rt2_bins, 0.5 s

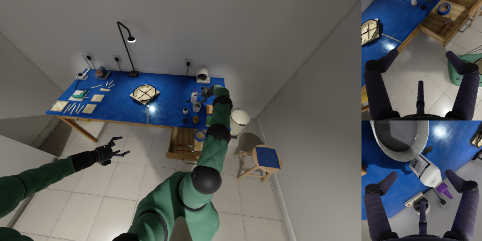R 588 -720 877, 64 4 -77, 33 89 32, 102. L 476 45 1005, 14 -76 -63, -95 -27 12, 102. Camera 30 -47 1722, 44 -35 -83, -62 -78 0

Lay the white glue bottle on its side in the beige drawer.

0 156 129 94 128 128 128 0 128 128 128 128 128 128 0
